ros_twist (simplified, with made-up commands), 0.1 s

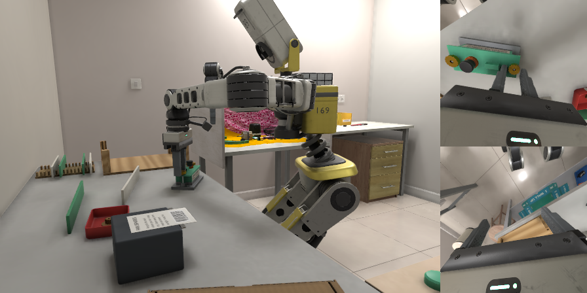R 309 -171 915, 0 0 -100, 0 100 0, 110. L 403 239 802, 0 -1 -100, 25 97 0, 28. Base. Camera 284 1124 1022, 0 -99 -17, -100 1 -2

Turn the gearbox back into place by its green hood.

right_twist: {linear: {x: 0.000, y: 0.000, z: 0.000}, angular: {x: 0.00, y: 0.00, z: 0.00}}
right_gripper: {position: 0.110}
left_twist: {linear: {x: 0.000, y: -0.001, z: 0.051}, angular: {x: 0.00, y: 0.00, z: 0.00}}
left_gripper: {position: 0.028}
cmd_vel: {linear: {x: 0.000, y: 0.000}, angular: {z: 0.00}}
